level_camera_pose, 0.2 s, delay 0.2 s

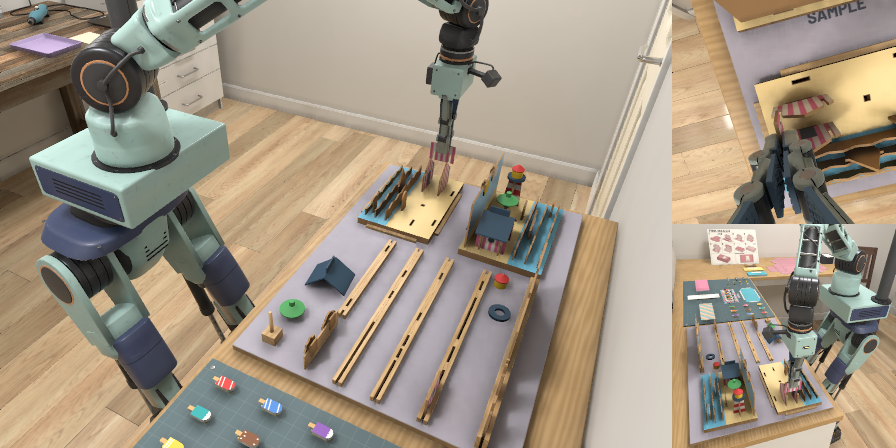R 234 538 1004, 1 100 0, -46 1 -89, 2. Base. Camera 662, 0 60 80, 100 -1 0
R559635501501600500454501411002 B500500500

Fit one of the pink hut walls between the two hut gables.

R559637501500600500454500411000
